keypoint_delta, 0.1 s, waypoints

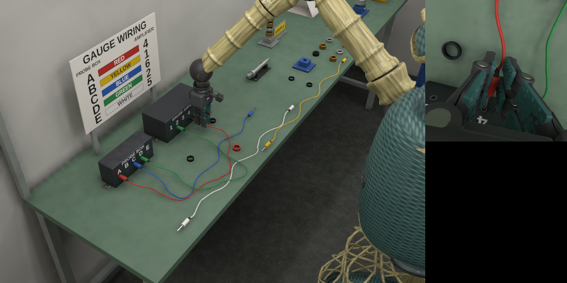R -44 1174 1484, 0 100 0, -56 0 -83, 12. Base. Camera 1226, 0 65 76, 100 0 0

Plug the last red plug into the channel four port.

R493500504492500491505500512 B500500500
